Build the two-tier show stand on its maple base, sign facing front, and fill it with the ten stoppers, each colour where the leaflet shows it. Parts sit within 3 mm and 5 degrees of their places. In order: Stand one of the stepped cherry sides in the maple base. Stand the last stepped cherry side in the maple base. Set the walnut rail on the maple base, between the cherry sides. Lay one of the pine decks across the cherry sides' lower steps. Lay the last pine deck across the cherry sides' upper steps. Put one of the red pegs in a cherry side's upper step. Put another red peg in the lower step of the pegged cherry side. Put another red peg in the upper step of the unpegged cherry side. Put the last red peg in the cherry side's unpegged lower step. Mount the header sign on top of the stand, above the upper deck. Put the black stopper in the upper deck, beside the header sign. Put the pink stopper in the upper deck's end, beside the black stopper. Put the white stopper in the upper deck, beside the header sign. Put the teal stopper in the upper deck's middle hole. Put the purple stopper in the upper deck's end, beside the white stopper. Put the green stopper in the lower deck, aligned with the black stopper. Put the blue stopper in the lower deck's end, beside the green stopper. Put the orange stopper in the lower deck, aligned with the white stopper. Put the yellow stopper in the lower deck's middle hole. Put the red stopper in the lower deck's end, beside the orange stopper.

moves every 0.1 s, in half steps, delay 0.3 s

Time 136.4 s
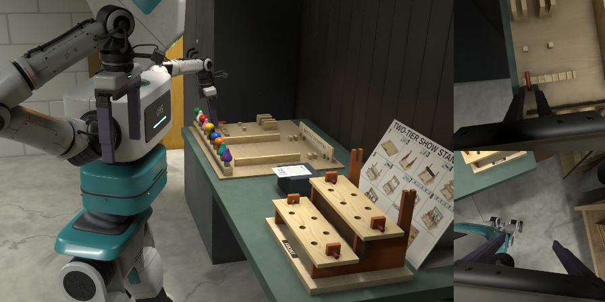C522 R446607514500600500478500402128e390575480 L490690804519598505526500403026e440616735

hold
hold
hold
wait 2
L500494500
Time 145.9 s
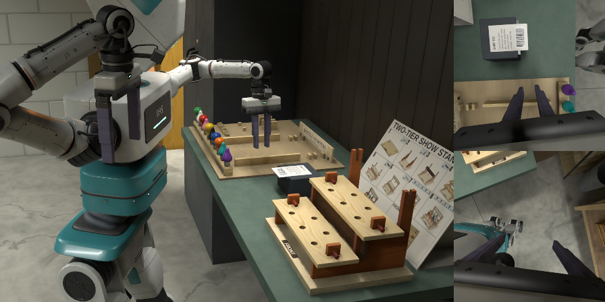C522 R446607514500600500478500402128e389575480 L533670686504599490407500464030e467613733

L480502605506496501500e456504506
L480502605506494501500e466502504
L482502605505494503500
L482502605505496503500
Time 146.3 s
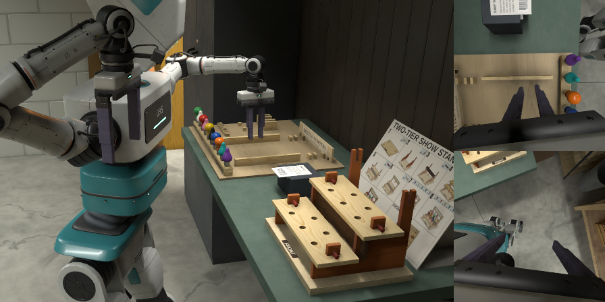C522 R446607514500600500478500403128e390575480 L528671710503600492408500461030e455612735

L482502605504496501500
L482502605504496501500
L482502605506496501500
L482502605506496501500
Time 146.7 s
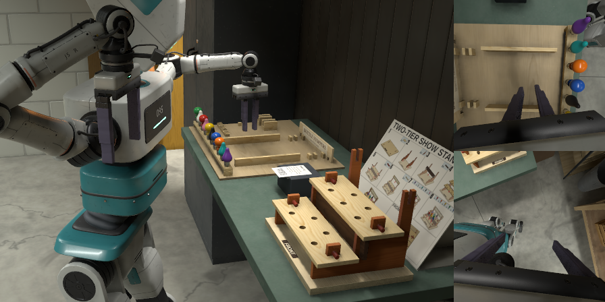C522 R446607514500600500478500402128e389575480 L525671730502600495409499458030e448612736

L483502601507494503500
L485502584
L490502562
L496500534
